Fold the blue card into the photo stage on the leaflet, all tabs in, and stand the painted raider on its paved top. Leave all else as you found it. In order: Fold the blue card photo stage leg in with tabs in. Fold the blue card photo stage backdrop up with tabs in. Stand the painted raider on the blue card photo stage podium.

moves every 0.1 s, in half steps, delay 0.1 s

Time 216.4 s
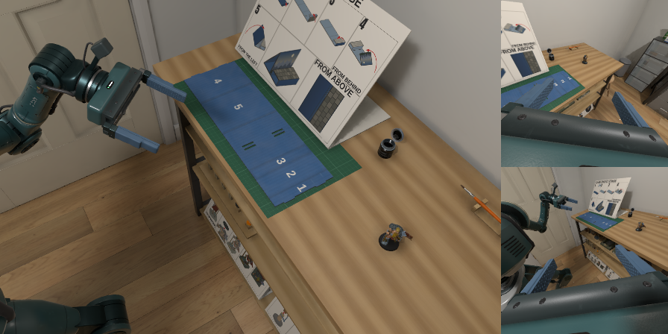C553 R487631244496532595600496505110e423625159 L471642378591534474471506405110e376682406

hold
B501502504
B505508513
B510516525
B514524536
B517529544
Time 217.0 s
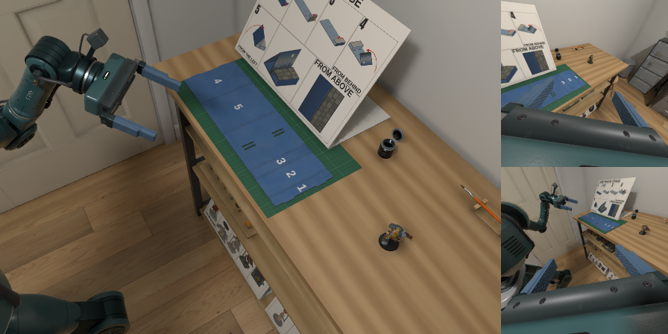C553 R490631255492531595599496510110e429625164 L468642388592534479476506403110e372682409

B519532549
B519532550
B518531547
B515527542
B512521533
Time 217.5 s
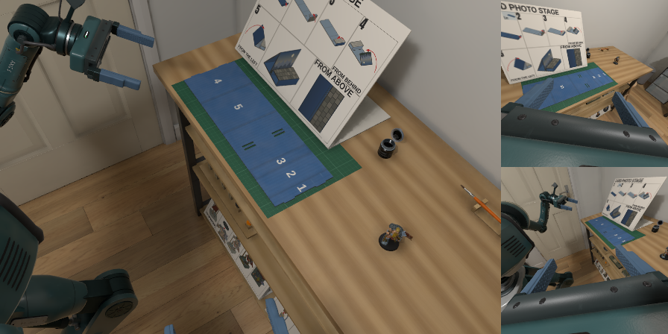C553 R498631294475532591596496528110e453625193 L452642421594534496493506400110e355682424

B508513522
B504506510
hold
hold
hold
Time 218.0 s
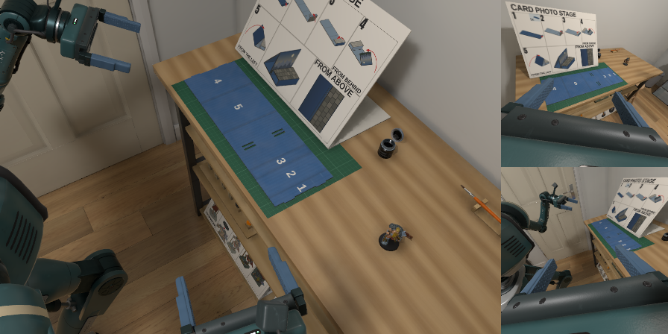C553 R499631305470532590594496533110e462625206 L446642430594534501499506400110e347682429

hold
hold
R497504507491506515460 L520508500499496506460
R491510517482512529460 L545518500498492512500
R487516528471518545460 L569530499495488517500
R483518535465524558460 L588536498494486523500e588470539
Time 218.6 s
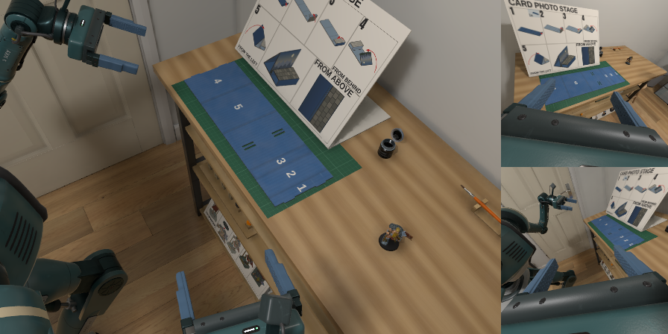C553 R498632307470534589595508529100e462624206 L451644430593538503501505400100e349679433

R483520537463532564500 L596540498493484525500
R480520539465536565500 L596542496493482525500
R480518541470540563500 L595544493493482525500
R482518543471544566500 L595546493494484523500
R482518543477546567500 L593548495496484524500
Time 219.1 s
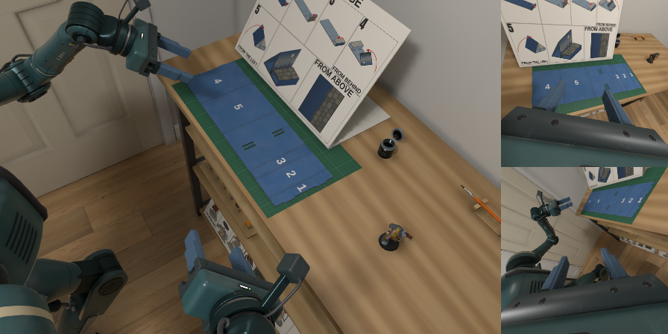C553 R493637317473546584577563491060e469627209 L475655429581558513516500401070e378674438

R482518543482546566500 L591552495496484524500
R482518541485544566500 L586558496494484523500
R484518542489544569500 L582564497494486523500
R484518542495542570500 L572572497494486519500
R484520540496540573500 L562576497495488517500
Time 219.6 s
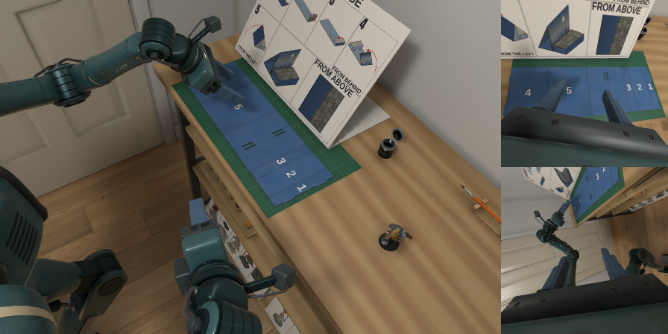C553 R489642329479546586516589456060e475633213 L499670428564575519529499404070e403671430

R487520536498536575500 L543572500497492514500
R489518537502534576500 L526560501499494508500
R489520535504532576500 L510538500
R490520531504530576500
R492520529506528576500 L500502500500500500500
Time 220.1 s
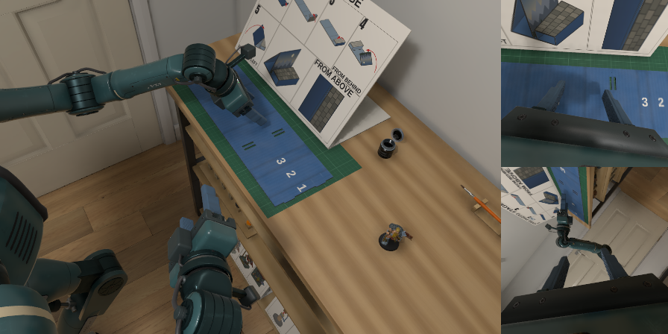C553 R485648339482533593442573463060e479640216 L510686429554581521536500407070e412671424

R497520528510526577500
R499522524512524578500
R500522522512522578500
R502524521514522578500
R507524518514522576500
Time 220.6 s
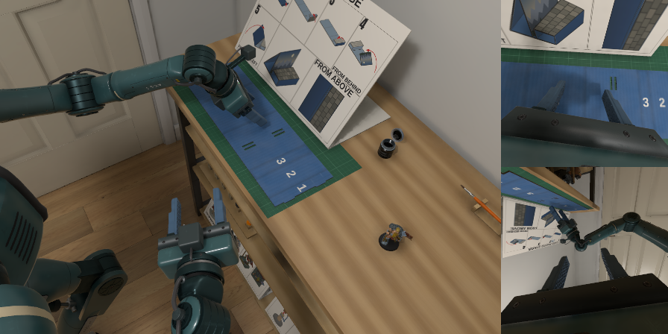C553 R484654347488514598402515486060e481647218 L510686429554581521537500407070e411671424

R511526516516524576500
R513528515518526575500
R516530511521528573500
R519532508523528572500
R522534504525532570500e439604523
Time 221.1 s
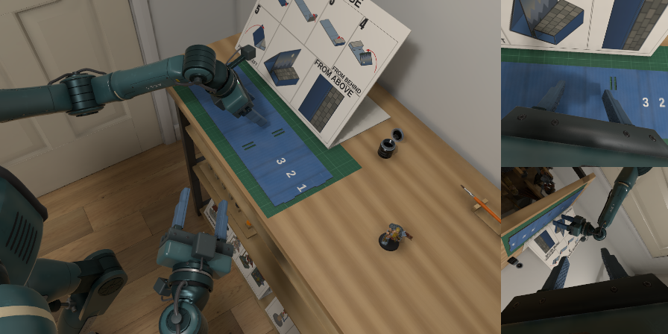C553 R487661351509495599415447505060e477665222 L510686428554581521536500407070e411671424

R524534502526534566500e434598528
R522530500523530553500e437580531
R516524499515524537500e446558526
R508512500507514518500e469532514
R502504500503504505500e491512506
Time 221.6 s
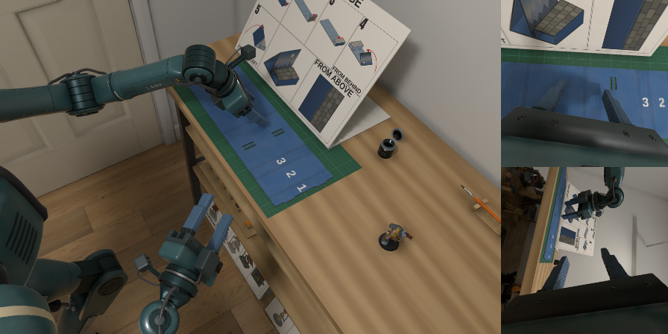C553 R493669352540488591457410507060e460688229 L510686428554581521536500407070e411671424

hold
R500500500
hold
hold
R502502500501502504500 L500506502
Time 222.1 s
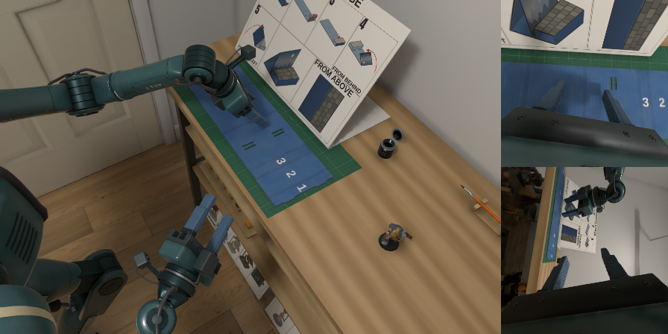C553 R493670352542488590459409507060e459689229 L510686429554581521536500407070e412671424

R504506499502506509500 L499512504
R506510499505512515500 L497516506
R511512498507516518500 L497516504
R511514498509516518500 L502518502
R511514496509518518500 L502522500
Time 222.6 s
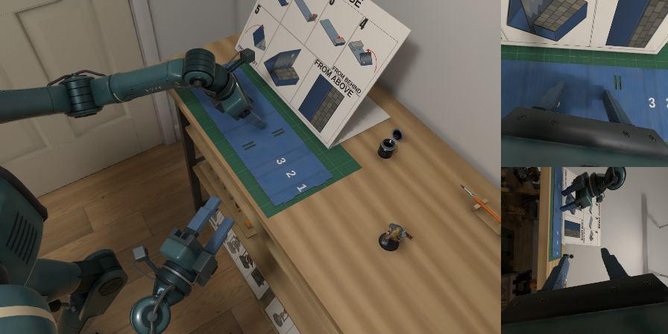C553 R495672352552489585470405506060e455694232 L509690429554581521536500407070e410673424

R511514496509520518500 L493516495500500502500
R513514498507518516500 L480516488499500506500
R513516496505520515500 L465516479498500510500e488516498
R513516494505522515500 L456516473498500512500
R511514494506522513500 L451516470498498512500
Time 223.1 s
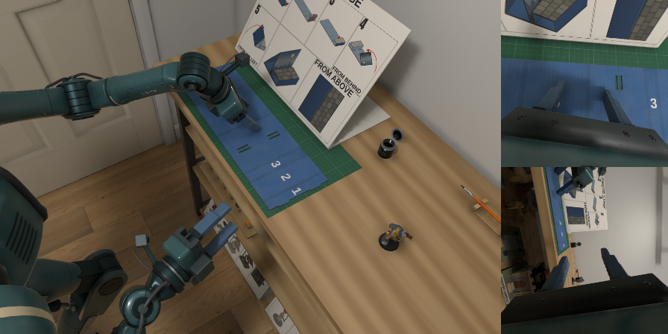C553 R498676350567493573486401503060e444702240 L505690427553582520537499407070e408675424

R513514494506522513500 L450516472
R514514492504522513500 L454514473e471508513
R512514492504522511500 L456514473499500506500e470500519
R509510494502520509500 L462516476e477500514
R507508497501514506500 L469516482501500506500
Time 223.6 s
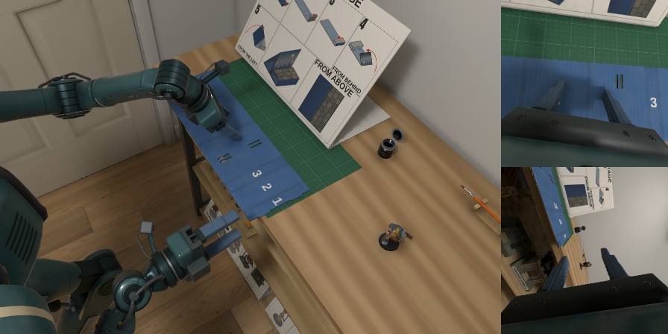C553 R501680348581498558498400500060e432708251 L494690420551584520538499408070e402677427

R504504499 L479516490
R502502500500502502500
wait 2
R500500500
hold
L496514499
hold
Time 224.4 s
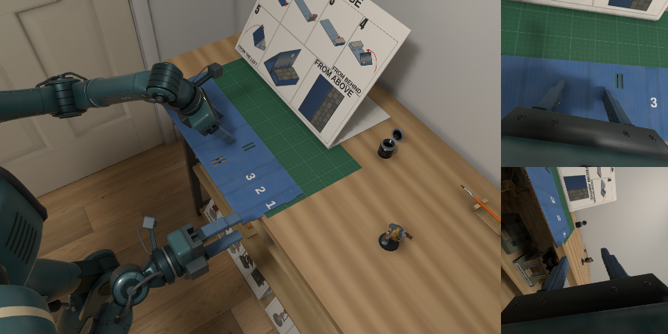C553 R502680348584500554500400500060e429709255 L491690418550584520539499408070e400677428

hold
Re511500494
Re529496487
Re540494483
R499504504500500500472
R494516511
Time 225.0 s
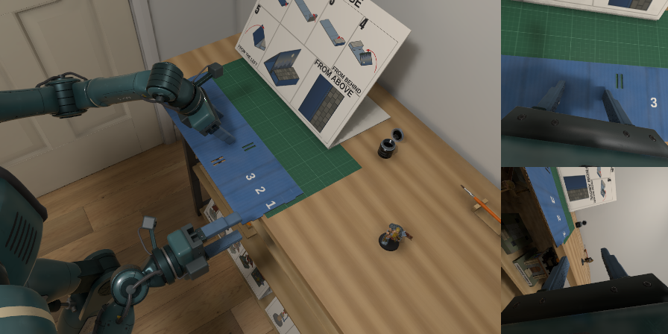C553 R502680348584500554500400500060e434708253 L491690418550584520539499408070e400677428

R488532520
R484544530500502498500
R489550537
R505540540
R520526534498500500500
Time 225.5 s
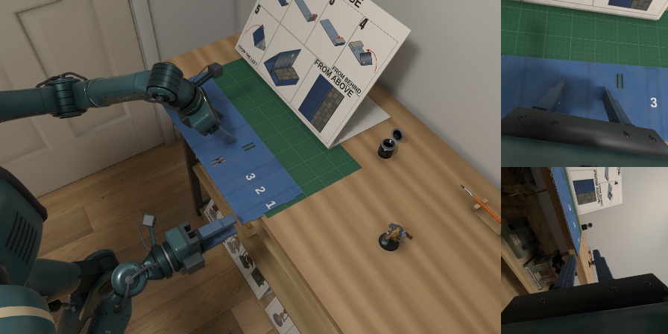C553 R499690355585500553499400500032e428710257 L491690418550584520539499408070e400677428

R527514528e526504525
R523506519
R513502508
hold
hold
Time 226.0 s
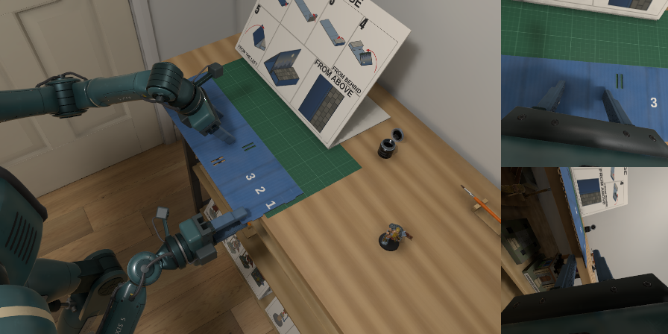C553 R504693360585500553499400501032e432711263 L491690418550584520539499408070e400677428

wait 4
R502500500500500500468
R504502503
hold
R502500500498500500500
R500498500489500494500
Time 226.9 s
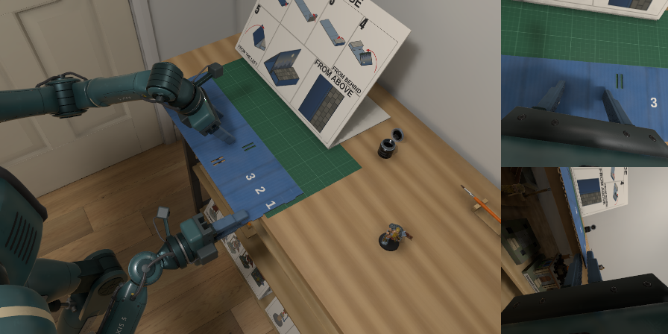C553 R505693360585500553499400501006e432711264 L491690418550584520539499408070e400677428

R500498500476500485500
R500496502460500476500e532498490
R500496502449500470500
R499496504444500465500
R499496504442500465500e540492491
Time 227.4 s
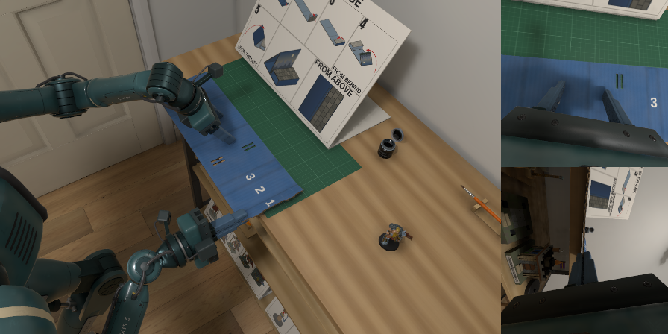C553 R505692360585500553480408532002e438710262 L491690418550584520539499408070e400677428

R497496506442500465500
R497498506444498465500
R497498507444498465500e537492497
R497498507444498465500e539490497
R496500509442498465500e537490499
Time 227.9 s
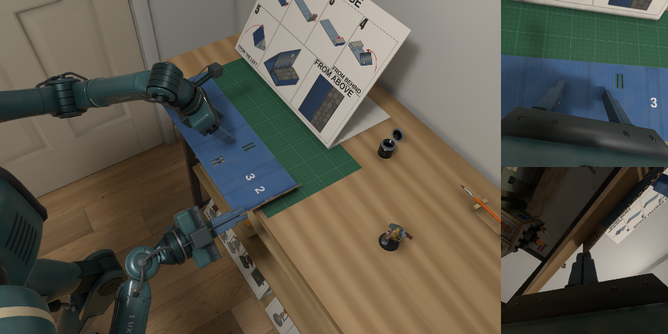C553 R504690361585500553455447572002e447708260 L491690418550584520539499408070e400677428

R496500509442498465500e535490500
R494500509442498465500e532490504
R494496511444498465500e531490506
R493486513444498465500e533488510
R491476515444498465500e535488517
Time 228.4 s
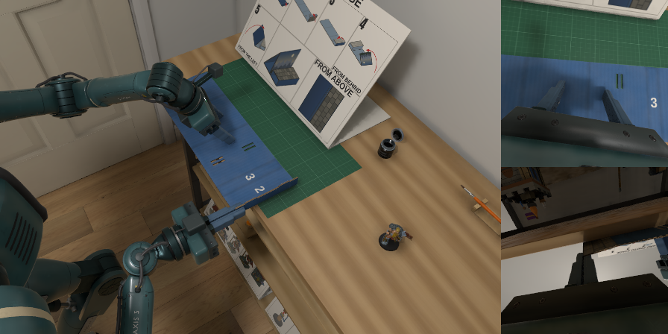C553 R503689363585500553447507585002e456706261 L491690418550584520539499408070e400677428

R490476519442498465500e535488521
R488478522442498465500e532488524
R485480524442498465500e531488528
R485484526442498465500e529490532
R485488528444498465500e526488533
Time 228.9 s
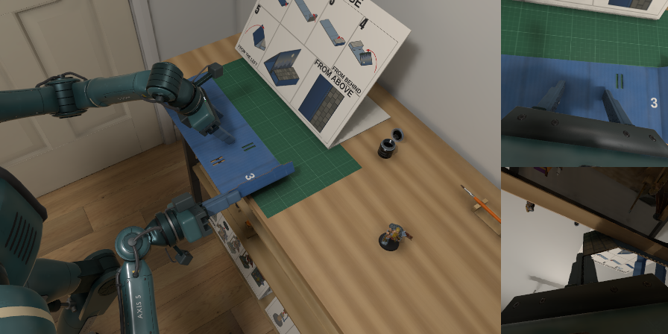C553 R500681367585500552460564565001e465702267 L491690418550584520539499408070e400677428

R482490529442498465500e526486533
R482494529442498465500e524486535
R482498529442498465500e522488533
R482502529442498465500e520486532 L498514500
R482504529442498465500e520484532
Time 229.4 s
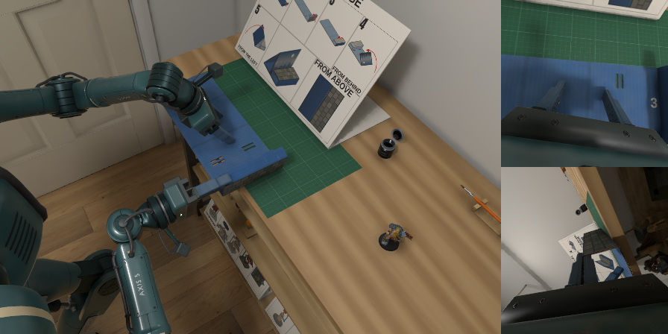C553 R496679374585500552487597521001e472699277 L491690418550584520539499408070e400677428

R482504529442496465500e520484532
R480502529444496465500e518484534
R480502529444498465500e518482534
R480502529442498465500
R481504527442496465500
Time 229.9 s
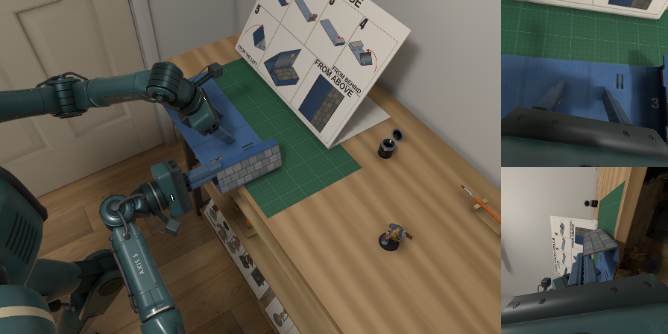C553 R491679382585500552519593469002e476695287 L491690418550584520539499408070e400677428

R481510527444496465500 L498516500
R481514527444496465500
R481516527444496465500e512478531
R483518523444496465500e513478529 L498516500501500504500
R484520521445496467500e509482526
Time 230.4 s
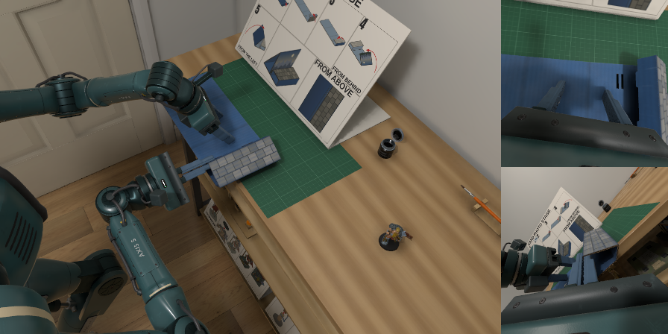C553 R488683388585500552544554428002e479691296 L491690418550584520539499408070e400677428

R486520518453498471500e506486520
R490518512462496476500e505488515
R493510507478496486500
hold
hold
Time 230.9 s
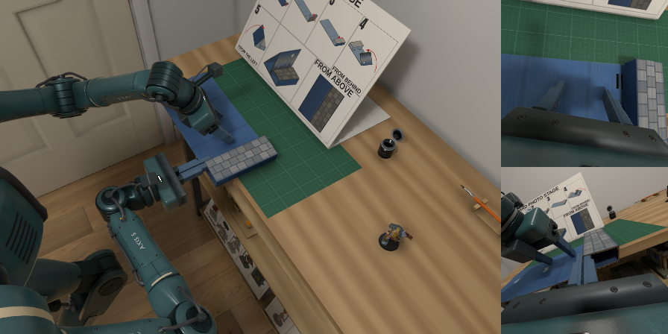C553 R486687391585500552551518416002e480687300 L491690418550584520539498408070e400677428

hold
hold
R495502505487496492500
R495502507478496486500
R495500507484496489500
hold
